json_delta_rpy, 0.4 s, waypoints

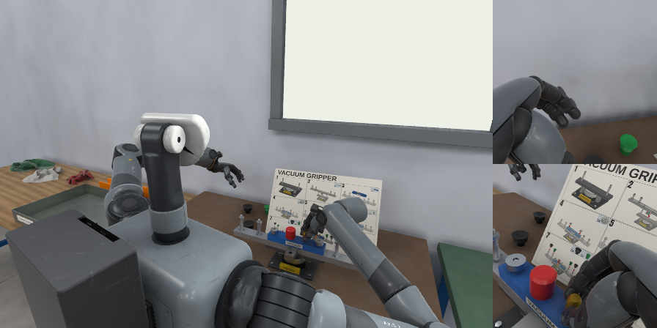R 539 -64 131, -17 41 -90, 87 50 6, 8, tips 16 36 124, 25 60 125, 6 60 124, -14 43 56. L 719 373 166, 17 -58 -79, -97 -26 -1, 64, tips 17 -7 123, 27 -87 125, 6 -87 124, -13 -40 66. Base. Camera -213 -370 648, 76 56 -31, 59 -81 -1

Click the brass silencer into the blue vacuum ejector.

{"right": {"position": {"x": -0.9, "y": -0.4, "z": -7.2}, "grip": 0.00, "thumb": {"thumb_x": 4.4, "thumb_y": 31.1, "thumb_z": -14.0}, "index": {"index_x": -1.0, "index_y": -18.1, "index_z": -7.1}, "middle": {"middle_x": 0.0, "middle_y": -16.5, "middle_z": -9.0}, "ring": {"ring_x": 0.1, "ring_y": 0.1, "ring_z": 0.0}}, "left": {"position": {"x": 0.0, "y": 0.3, "z": -0.1}, "thumb": {"thumb_x": 0.1, "thumb_y": 0.1, "thumb_z": 0.0}, "index": {"index_x": 0.3, "index_y": -0.1, "index_z": 0.0}, "middle": {"middle_x": 0.0, "middle_y": 0.5, "middle_z": 0.0}, "ring": {"ring_x": -0.3, "ring_y": -0.8, "ring_z": -0.8}}}
